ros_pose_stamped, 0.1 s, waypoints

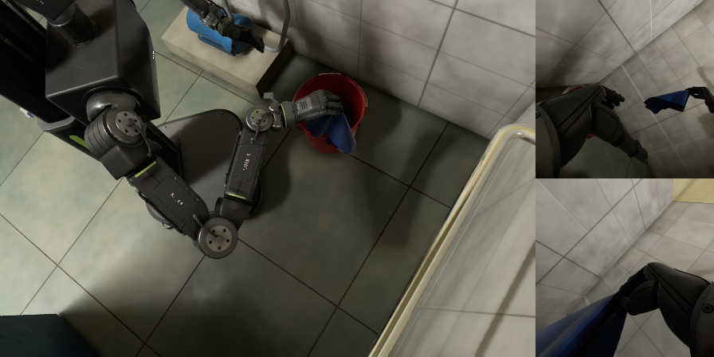R 546 -158 720, 70 3 -71, 71 5 70, 0, tips 15 36 103, 18 45 106, 6 41 105, -10 43 100, -22 45 91. L 335 228 542, 2 -100 3, -98 -2 20, 81, tips 13 10 103, 18 -89 104, 3 -89 105, -11 -90 102, -24 -88 86. Camera 453 -623 1591, -12 34 -93, 96 -18 -19
right_pose: {position: {x: 0.5459, y: -0.1580, z: 0.7204}, orientation: {x: 0.634, y: 0.674, z: 0.269, w: 0.266}}
right_gripper: {position: 0.0000}
right_thumb: {thumb_x: 0.0151, thumb_y: 0.0357, thumb_z: 0.1031}
right_index: {index_x: 0.0179, index_y: 0.0451, index_z: 0.1057}
right_middle: {middle_x: 0.0061, middle_y: 0.0414, middle_z: 0.1052}
right_ring: {ring_x: -0.0102, ring_y: 0.0430, ring_z: 0.1002}
right_little: {little_x: -0.0225, little_y: 0.0451, little_z: 0.0908}
left_pose: {position: {x: 0.3345, y: 0.2284, z: 0.5419}, orientation: {x: 0.544, y: -0.435, z: 0.460, w: 0.551}}
left_gripper: {position: 0.0806}
left_thumb: {thumb_x: 0.0126, thumb_y: 0.0103, thumb_z: 0.1033}
left_index: {index_x: 0.0177, index_y: -0.0890, index_z: 0.1043}
left_middle: {middle_x: 0.0033, middle_y: -0.0895, middle_z: 0.1053}
left_ring: {ring_x: -0.0106, ring_y: -0.0901, ring_z: 0.1021}
left_little: {little_x: -0.0236, little_y: -0.0879, little_z: 0.0857}

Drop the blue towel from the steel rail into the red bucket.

right_pose: {position: {x: 0.5530, y: -0.0886, z: 0.7077}, orientation: {x: 0.588, y: 0.719, z: 0.282, w: 0.242}}
right_gripper: {position: 0.0009}
right_thumb: {thumb_x: 0.0170, thumb_y: 0.0640, thumb_z: 0.0863}
right_index: {index_x: 0.0162, index_y: 0.0250, index_z: 0.0956}
right_middle: {middle_x: 0.0042, middle_y: 0.0322, middle_z: 0.1000}
right_ring: {ring_x: -0.0101, ring_y: 0.0438, ring_z: 0.1003}
left_pose: {position: {x: 0.3346, y: 0.2281, z: 0.5424}, orientation: {x: 0.543, y: -0.435, z: 0.461, w: 0.550}}
